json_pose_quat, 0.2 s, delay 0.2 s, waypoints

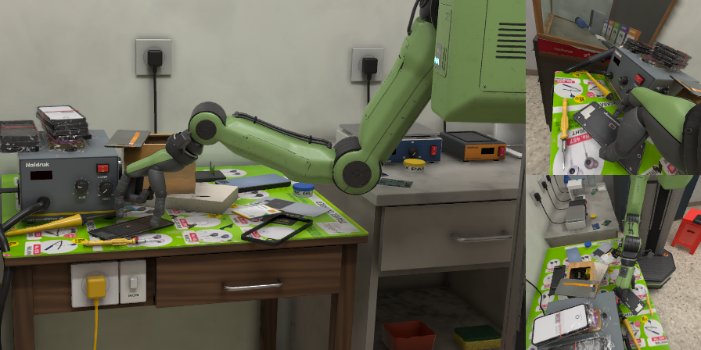R 627 -220 31, 15 18 -97, 89 -45 6, 40, tips 15 9 125, 15 84 125, 6 43 74, -10 40 66. Camera 461 1363 527, -4 -97 -25, -100 3 3
{"arm": {"position": [0.627, -0.220, 0.031], "rotation": [0.037, -0.844, -0.522, -0.112], "gripper": 0.040, "thumb": [0.015, 0.009, 0.125], "index": [0.015, 0.084, 0.125], "middle": [0.006, 0.043, 0.074], "ring": [-0.010, 0.040, 0.066]}}

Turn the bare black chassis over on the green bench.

{"arm": {"position": [0.625, -0.223, 0.030], "rotation": [0.079, -0.882, -0.418, -0.201], "gripper": 0.039, "thumb": [0.015, 0.010, 0.125], "index": [0.015, 0.085, 0.125], "middle": [0.006, 0.043, 0.075], "ring": [-0.010, 0.041, 0.066]}}
